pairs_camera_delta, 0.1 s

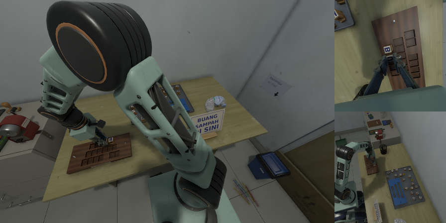R -334 151 587, 7 58 81, 29 77 -57, 21. Base. Camera 603, 0 -65 -76

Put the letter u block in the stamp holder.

position x=+0 y=+3 z=+1 rotation rx=-1.8 ry=-1.1 rz=+1.0 grip=-21 | base forward=+0 left=+0 turn_left=+0.0
